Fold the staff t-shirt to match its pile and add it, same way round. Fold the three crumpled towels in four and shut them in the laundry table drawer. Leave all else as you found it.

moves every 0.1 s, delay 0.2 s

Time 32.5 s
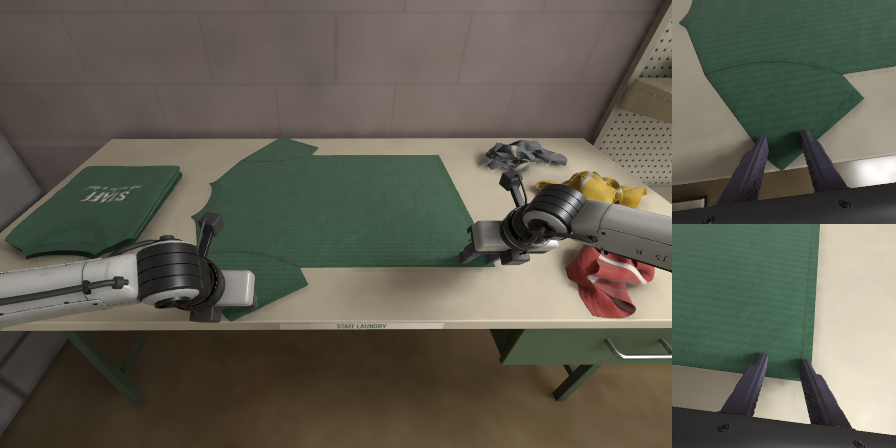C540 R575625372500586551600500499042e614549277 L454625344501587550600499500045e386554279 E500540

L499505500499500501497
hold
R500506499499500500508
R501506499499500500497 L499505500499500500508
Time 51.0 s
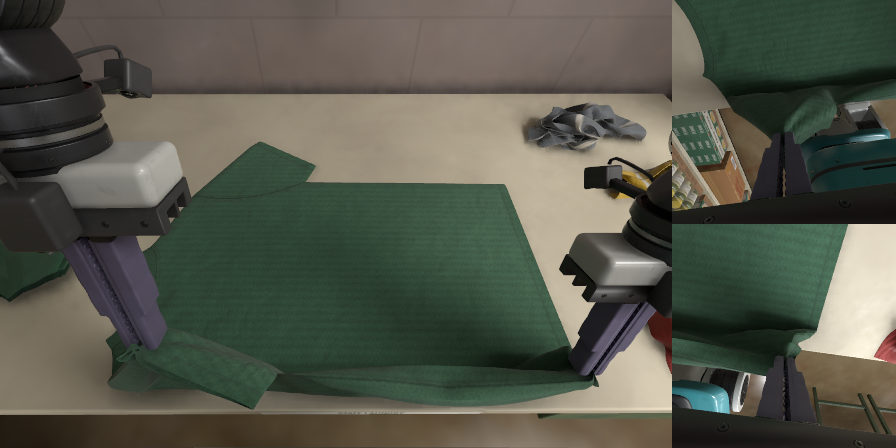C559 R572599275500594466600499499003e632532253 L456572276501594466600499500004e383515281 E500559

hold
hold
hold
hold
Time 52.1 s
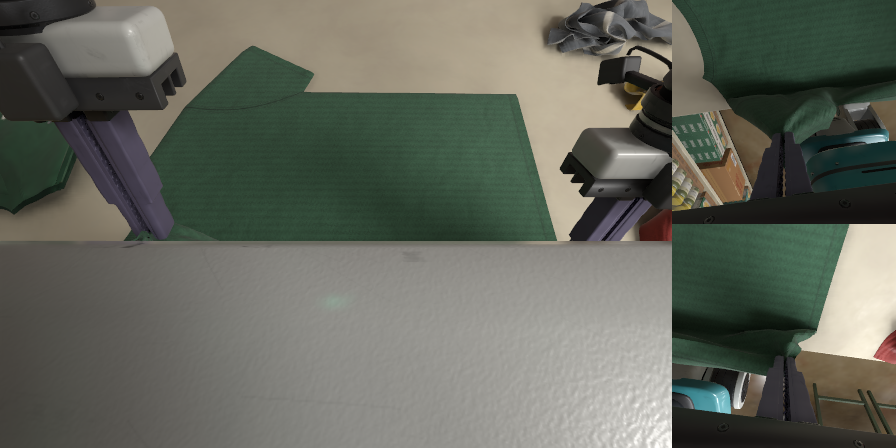C566 R572597280500592460600500499003e630531261 L456571283501592461600499500004e385515285 E500566

R501501509493500500500 L499504521495500500500
R500501509493500500500 L499504521494500500500
R500501509493500500500 L499505521495500500500
R500502509493500500500 L499508520495500500500
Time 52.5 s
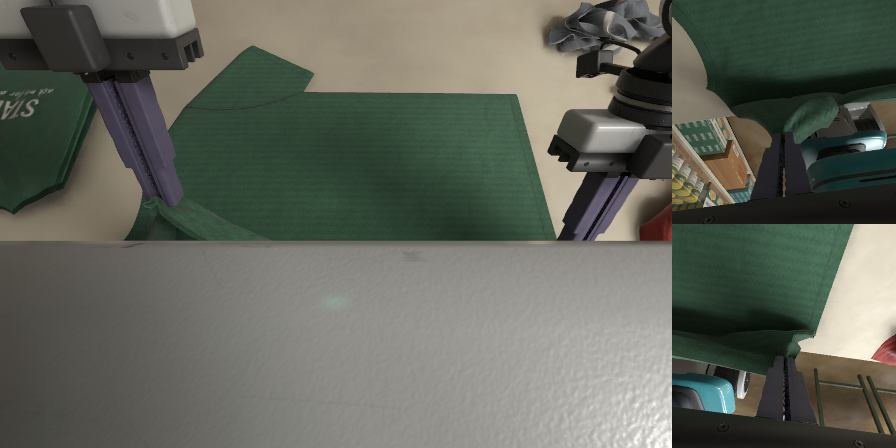C566 R572597284500587450600500499003e627532267 L456573292500588453600500500004e390518290 E500566

R500504508494500500500 L499511519496500500500
R501505508494500500500 L500512519496500501500e513504510
R500504508493500500500 L501511519496500500500e516499511
R500504508493500500500 L500511520496500500500e516497510
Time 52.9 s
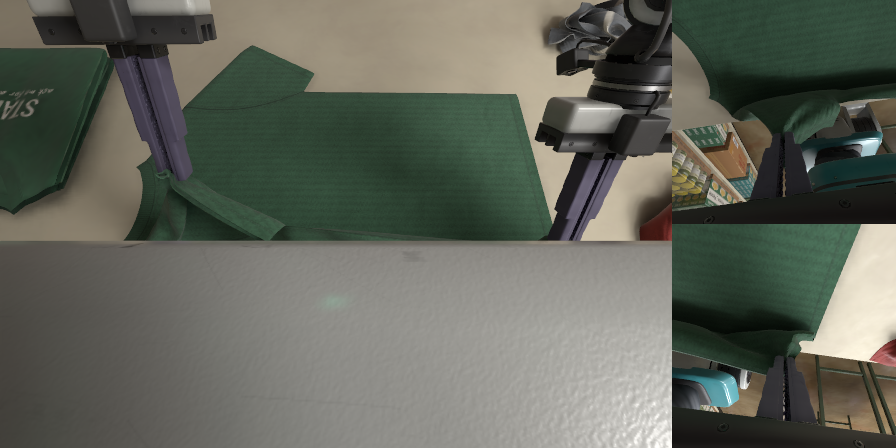C566 R573599288500581441600500499003e623534273 L456577301500584446600500500004e395521295 E500566

R500504508494500500500e489500514 L499512520497500500500e516501510
R500504508494500500500e488497514 L500512519497500500500e517505510
R500504508494500500500e487499516 L500512518496500500500e519503511
R500505508494500500500e488501513 L500514517e518502510
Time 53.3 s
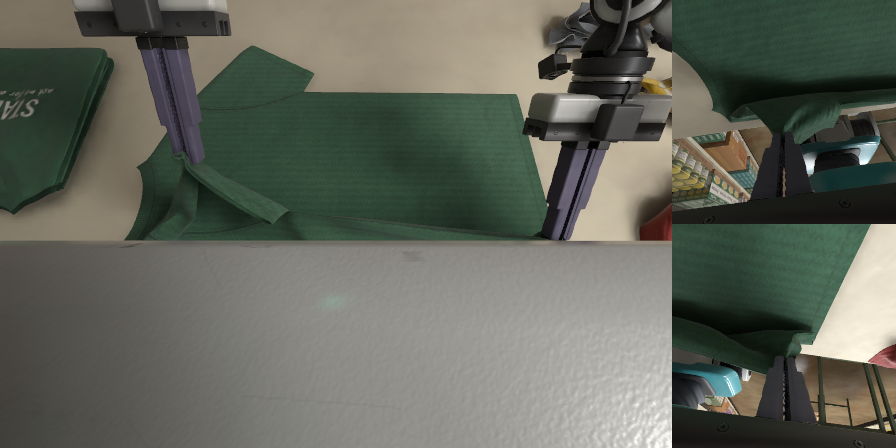C566 R573600291499575434600500499003e619535278 L456581309500581441600500500004e400521298 E500566

R500506507495500500500e488501512 L500515516499500500500e515503507
R500507506495500500500e487501513 L500517514
R500507507496500500500e487502513 L500517514500500500500
R500507507496500499500e488503510 L500517514499500500500
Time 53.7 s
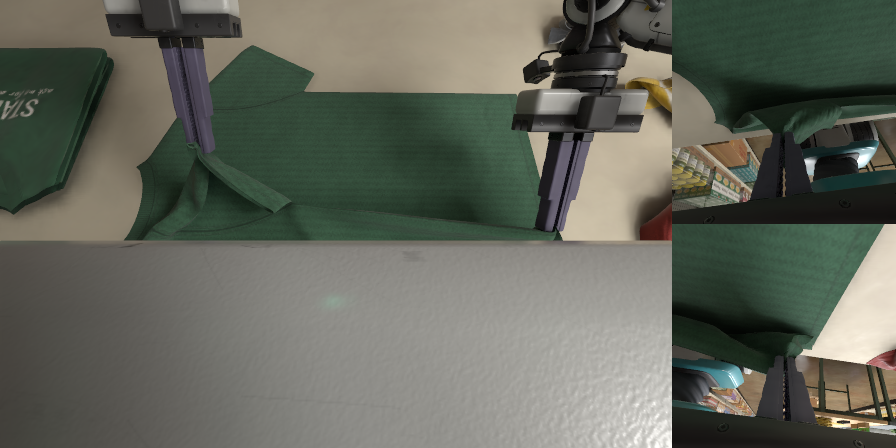C566 R573603294499567426600500499003e613535286 L456588317500578437600500500004e410523302 E500566

R500506507495500499500e486503511 L500517514
R501506507495500500500e485502512 L500517514499501501500
R501507507496500500500e486504511 L500518513
R500507507497500500500e487505509 L501518512
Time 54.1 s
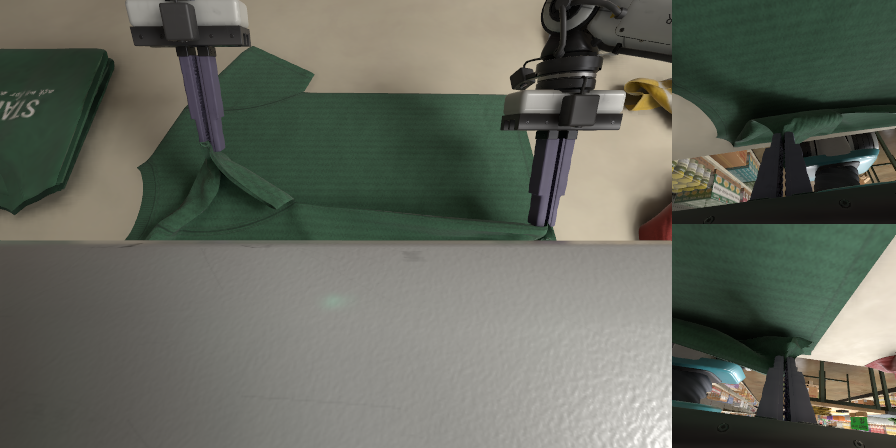C566 R573606298499561421600500499003e606536291 L456596323500577436600500500004e417529305 E500566

R500508505497500500500 L500518510
R500509505497500500500 L500518509
R500509505497500500500 L500519509
R500509505497499500500 L500519509
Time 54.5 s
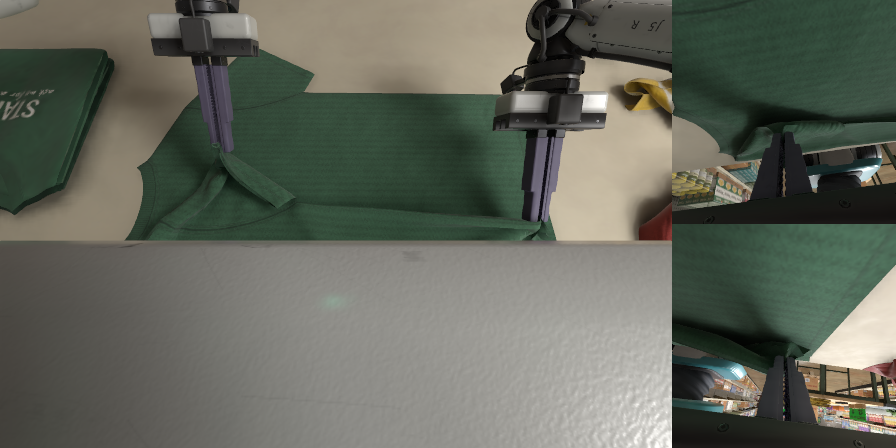C566 R573609300499557418600500499003e601540294 L456604328499576435600500499004e425535307 E500566

R500508505 L500518508
R500505503499500499500e491503506 L500511505
Re497498502
hold
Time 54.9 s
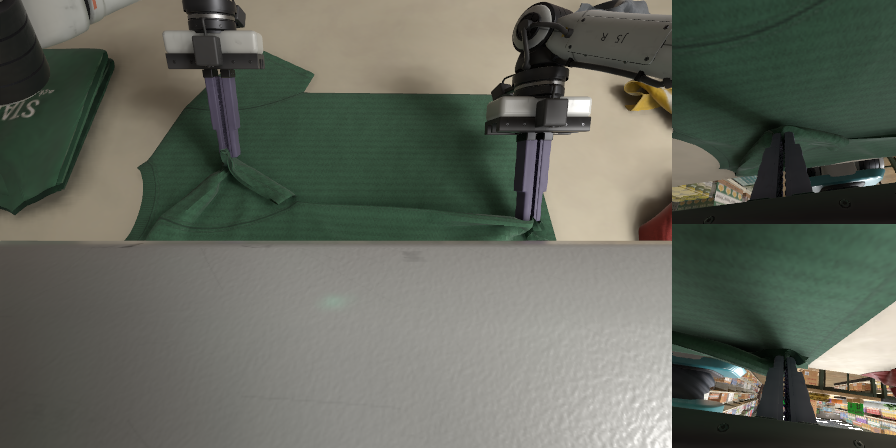C566 R573613302500554416600500500003e596543297 L456612332499576435600500499004e432540307 E500566

hold
hold
hold
R500499495 L500497495499499500500
R500498490499500501500 L500494489
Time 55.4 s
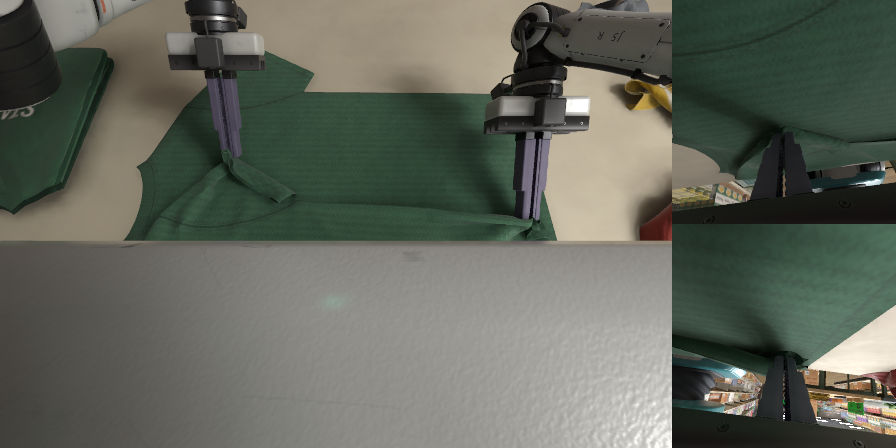C566 R573613302500554416600500499003e596542297 L456612332499577436600500499004e432540307 E500566

R500497488 L500493487499500500500
R501497488 L500492488498500499500
R501497489 L500492488
R501497490 L499494488498499500500
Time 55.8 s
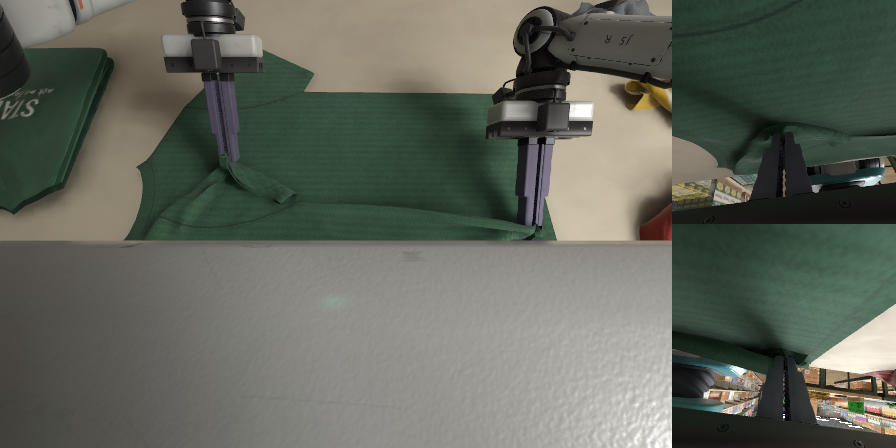C566 R573612298499553415600500499003e600541294 L456609328499576435600500499004e424537306 E500566

R501500494 L499500494
R501505500 L500507500498500500500
R501507503499500500500 L500511503
R501507503 L500512503498500500500
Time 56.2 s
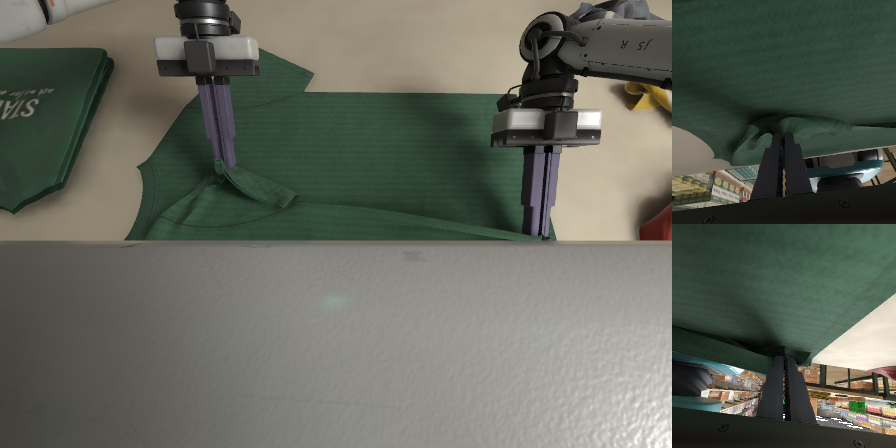C566 R573612295499553415600500499003e603540293 L456608324501574433600500500004e422538306 E500566

R501507502 L500511503
R500506502 L500511503499501501500
R500504501 L500507502
hold
